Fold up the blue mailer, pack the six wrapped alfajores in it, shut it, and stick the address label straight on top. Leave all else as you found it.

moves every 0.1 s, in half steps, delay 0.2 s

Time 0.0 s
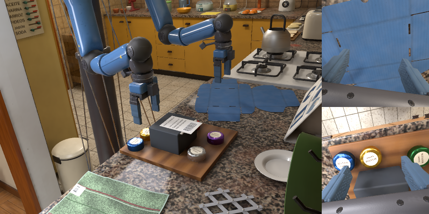C525 R476611470500600500555500583094e426575527 L556611548500600500555500583094e501570603

hold
R500494500 L500494500
R500480500e500482500 L500480500e500482500
R500466500e500464500 L500466500e500464500
R500462500e499458502 L500462500e500458500
R499470502e499468502 L499470502e500468500
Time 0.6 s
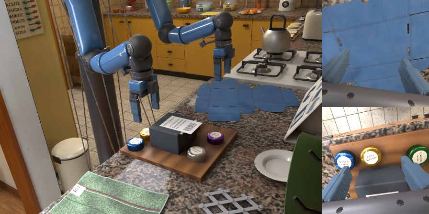C525 R476609470500600500555500583094e426574527 L556609548500600500555500583094e501569603

Re499484502 L499484502e500484500
R500496500
hold
hold
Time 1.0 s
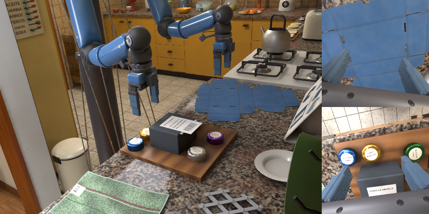C525 R476603470500600500555500583094e426567527 L556603548500600500555500583094e501562603

hold
hold
B504507500
B512520500
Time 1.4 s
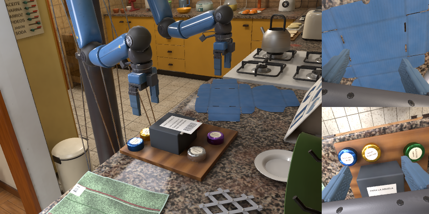C525 R477603470500600500555500583094e426567527 L556603548500600500555500583094e501562603

B520533499
B524540499
B524540500
B520533500
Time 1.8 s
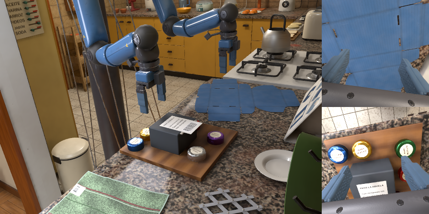C525 R485603474501600500555499583094e434567531 L565602552501600500555499583094e509562607

B512519500
hold
L479490489
hold
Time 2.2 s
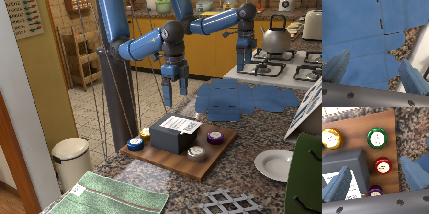C525 R502602482499600499555501583094e449567538 L582604561499600499555501583094e524562614

hold
hold
hold
hold
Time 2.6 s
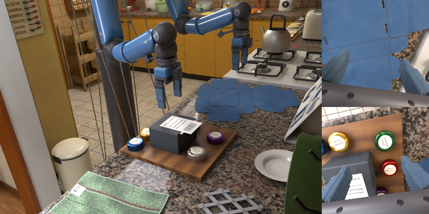C525 R497603480501600500555499583094e448567538 L577602558501600500555499583094e523562614

hold
hold
hold
R519510530497494492500 L533516501495488488500 B500500500
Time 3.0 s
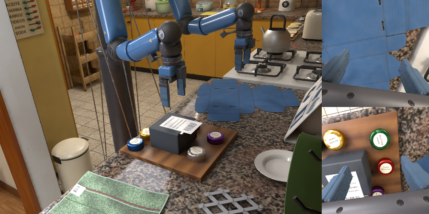C525 R500603481500600500555500583094e449567538 L579603559500600500555500583094e524562614

R548522565492488485500 L576538505488478476500
R566528587490486479500 L603552510483470467500
R571530599490484475500 L612556510481464461500
R569534602489482472500 L605556509481464461500
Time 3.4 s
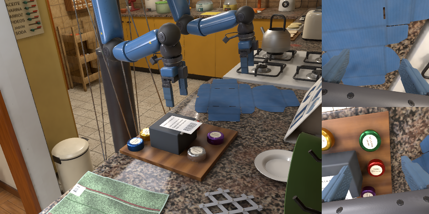C525 R505606489508600497550499586094e445568543 L589608559512599495546499589094e524562615

R567534601489480472500 L591554506484468465500
R570534601489480472500 L559554503489480477500
R573534604490480470500 L529550501
R575534605490480470500 L511530501
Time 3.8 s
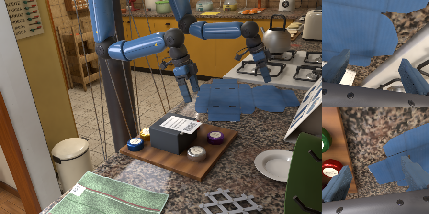C525 R521613512527596491537498593094e435568551 L611621561538592490522501597094e526562617

R573532604489482472500 L504510502499500497500
R566530601493486478500
R558528592497490485500
R546524573498494490500 L498500499
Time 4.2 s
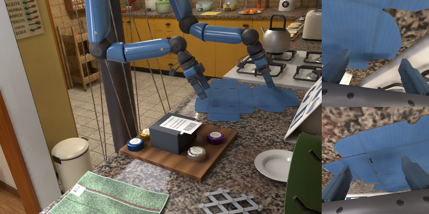C525 R537621534547587488524500597094e429567549 L613626561541590489521502598094e527562616

R535516551
R520508528
hold
hold
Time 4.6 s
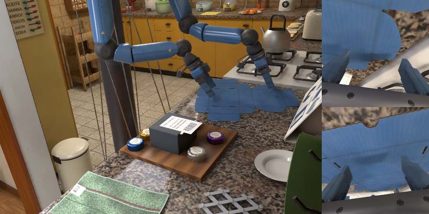C525 R546625549552584489521500598094e435568547 L613626561541590489521502598094e526562617

hold
hold
R504516502 L504514502
R507530504 L506530501500498500496
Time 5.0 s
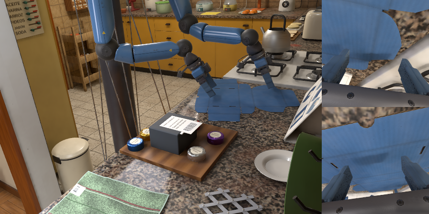C525 R546625549552584489521500598094e436568547 L613626561541590489521502598094e526562617

R505528503499498502500 L506530501
R502520501 L504522500
R503514499500500500500 L500510500
R501516498 L498508504502500501496
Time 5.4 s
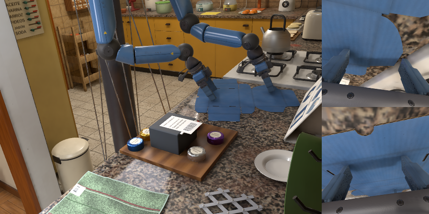C525 R547631549552585489520500598094e438568547 L614631561541590490520502598094e528561616

R501518498 L501514503504500502496
L504520502506500501496
L505516503514500498500
L505512503526500497496
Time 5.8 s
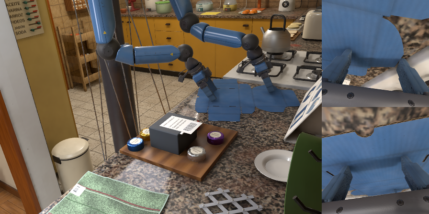C525 R547631550553584489520500598094e438568547 L613631561542590489520503598087e529561615

L505510503533500497500
L505510503534500495500
L504510502535500493496
L504510502537500494500
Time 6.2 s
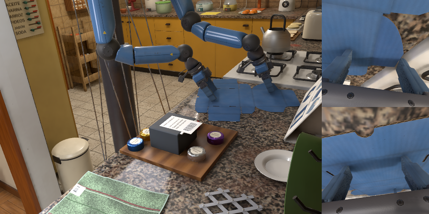C525 R547631550553584489520500598094e438568547 L613630560543590500520490597085e530559611

L504510502537500494496
L504510502537500494500
L503508499537500494496
L503506499534500495500
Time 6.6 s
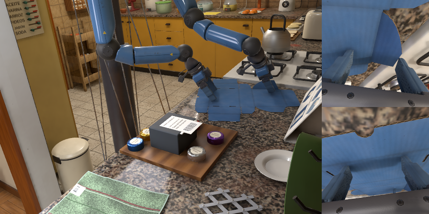C525 R547631550553584489520500598094e439568547 L613627559549584523519464592080e533554602

L503500504523500498503
L504494509
L504494509504500500500
hold
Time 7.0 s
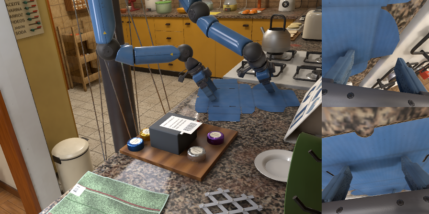C525 R547631550553584489520500598094e438568547 L613625558551577537518448584077e538546592

hold
hold
hold
hold
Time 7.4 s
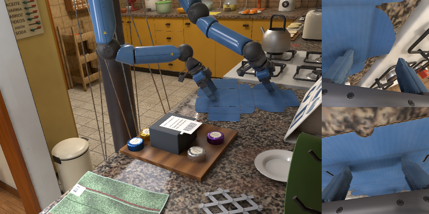C525 R547631550553584489520500598094e438568547 L613625559551577538517447583080e537547593

hold
hold
L504504500
L505504498
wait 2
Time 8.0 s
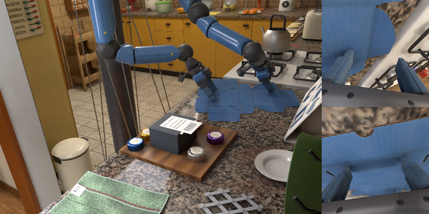C525 R547631550553584489520500598094e438568547 L613625559551577538517447583080e537547592

hold
L505504507484500505460
L506504514467500512460
L506502519461500514460
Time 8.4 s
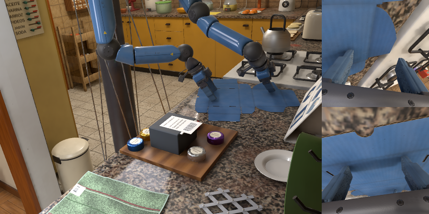C525 R547631550553584489520500598094e438568547 L613625558551577538517447583080e537547592

L506500519454500515460
L507500522443500520471
L508498524435500523500
L510494525433500522500
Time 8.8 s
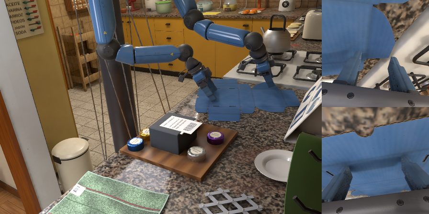C525 R547631550553584489520500598094e438568547 L614625562543589514521475594045e532557607

L508494524433500522500
L508492524430500523500
L508504520442500518500
L504528509465500511500
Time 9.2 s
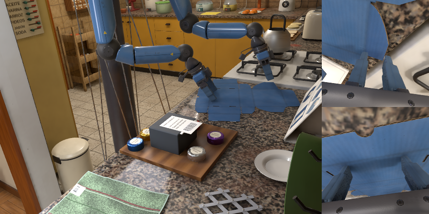C525 R547631550553584489520500598094e438568547 L615623568527591468521527594030e528562623

L501534494483500507500
L498518481489500504500
L497504476492500503486
L498496477492500503500
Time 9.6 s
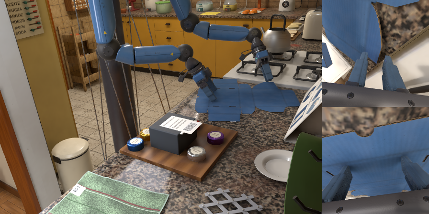C525 R547631550553584489520500598094e438568547 L615627570519579441517556581030e530562628

L497498479493500501500
L494508477496498498500
L493514478498498499484
hold
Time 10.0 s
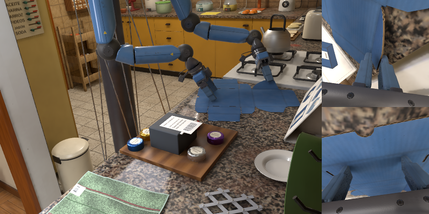C525 R547631549553584489520500598094e438568547 L615626566519575437517561577016e531562627

hold
hold
L496492500497502492500
L488464501489510478500
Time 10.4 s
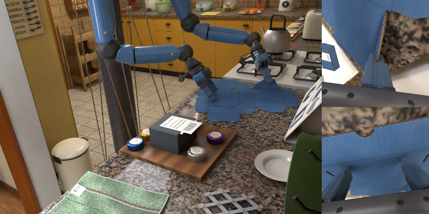C525 R547631549553584489521500598094e438568547 L614627563520574436517562577002e530562627

L475440505481524468500
L457428510474540462500
L441432515477554461500
L429438520484564456500
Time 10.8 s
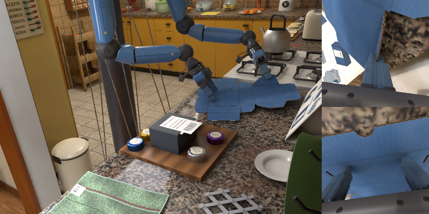C525 R547631549552584489521500598094e438568547 L613622563526567431526564572002e522565630

L418450521493570452500
L413462521505572446500
L411474520515570445500
L413488521524564445500
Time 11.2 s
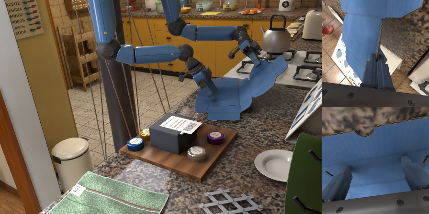C525 R547631549552584489521500598094e438568547 L599605568515545412574553541003e512567635

R500518500 L418504519535562448500
L427512515543562455500
L437520513547562456500
L444528509548566459500
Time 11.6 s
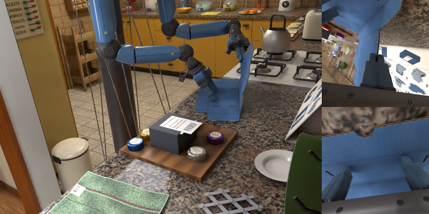C525 R548631549553584488522500598094e439568547 L582601573499554416599512506003e504568637

L451532504549566460500
L459534497546562458500
L467528490534550468500
L475522487522528482500
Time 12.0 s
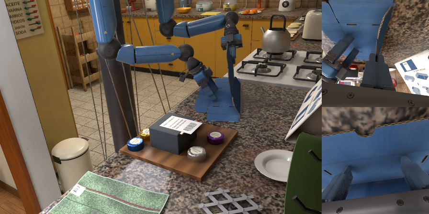C525 R548630549554584489521499598092e438568547 L572604577490577437591481462003e502568637

L487516487513500505500
L505506487511472528500
L517498484510458543500
L524494483509454545500
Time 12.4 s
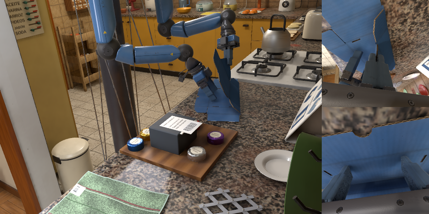C525 R547630549553584489520500598093e438568547 L568606577492585447575471441003e501568637

L538492479509446554533
L558492474510436573500
L574498470511438580500
L587512470510444577500
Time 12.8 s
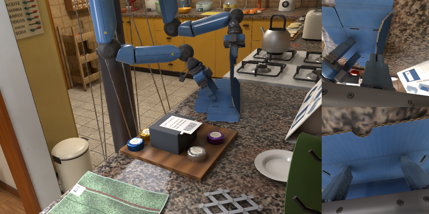C525 R548631549553584489521500598094e438568547 L575604576483580443596499471003e510568634

R496514500 L584522475512452564500
R494506499 L570524486512460547500
R494494499 L547512499509472527500
R496478500 L529486519505488512500
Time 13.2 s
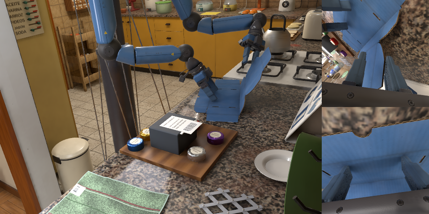C525 R548631549553584488521500598094e439568547 L592605570466570437584552512036e535561628

R494470499499482502500 L518468531
R488480494497452505500 L515464532
R485488490495436506500 L500478531507490495500
R488490489496440504500 L470500528518474491500
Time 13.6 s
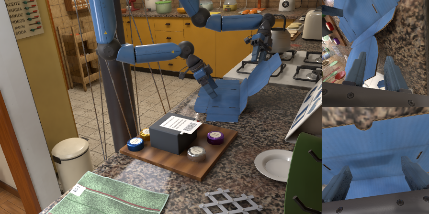C525 R547627549552585491516501599094e438568547 L600604573464568436575562524036e543557628

R487492491496444504500 L447514525526464489540
R485492490495440506500 L430522523532454485540
R481490488495434506500 L416528520538446483540
R480490487495432506500 L414536506540442482540
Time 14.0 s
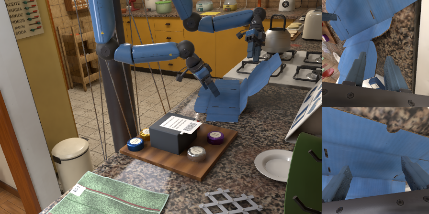C525 R544625547547587512470503595094e437568548 L595602579479577440572554544036e529563631

R480492486495432506500 L425544484541442481540
R481494484494432508500 L435552469541442481538
R481498484494430508500 L445558459540442482500
R483508485495434506500 L460562455532452485500
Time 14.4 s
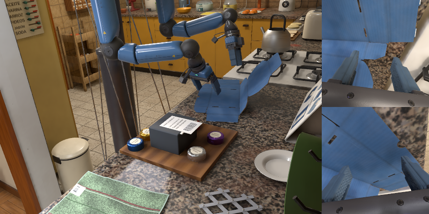C525 R540623544533590529427505569094e443568547 L577610580513593465550525583069e500568637

R488524489496448504500 L481562457516474490500
R491530495496466504500 L496552469
R496518500498484504500 L498526486
hold
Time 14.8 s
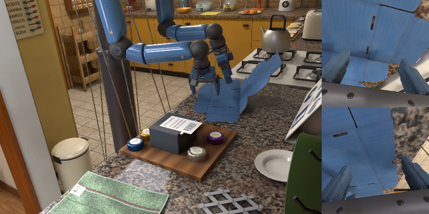C525 R537623541515592536405503532094e452567544 L569621572530595493522500598092e501568637

hold
hold
hold
hold
